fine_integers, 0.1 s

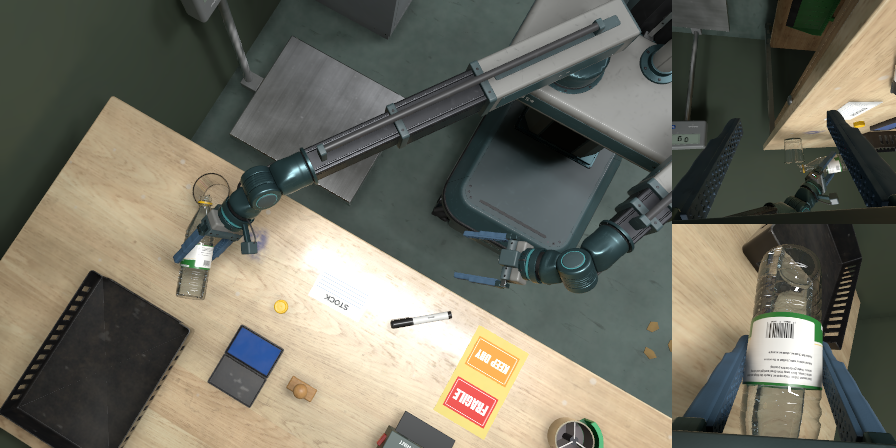R 826 -651 100, 77 -30 -56, 31 -59 75, 59. L 528 -162 80, 20 -74 -65, 96 27 0, 80. Camera 797 -322 1401, -14 -8 -99, -51 86 0
82642,-65144,10002,21645,8425,9049,5858,52836,-16161,8029,14355,18832,-6641,8000

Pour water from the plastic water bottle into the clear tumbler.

82670,-65170,10340,21620,8229,9456,5549,52827,-16152,8014,14339,18822,-6660,8000
